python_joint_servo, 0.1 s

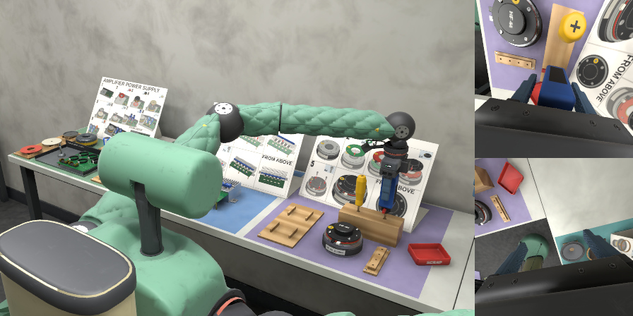R joints 155 65 -132 102 -64 103 -150, 644 -512 336, 0 0 -100, 0 -100 0, 110. L joints 110 2 -102 66 -67 88 -26, 857 -205 168, 0 0 -100, 100 3 0, 66. Torso joints 452. Camera -435 -538 828, 75 52 -40, 57 -82 0
right.servo_j([2.699, 1.138, -2.306, 1.780, -1.111, 1.804, -2.611])
right.gripper.move(0.110)
left.servo_j([1.925, 0.036, -1.776, 1.159, -1.177, 1.538, -0.457])
left.gripper.move(0.066)
torso.move(0.452)

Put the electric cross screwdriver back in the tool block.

left.servo_j([1.925, 0.035, -1.777, 1.158, -1.176, 1.539, -0.458])
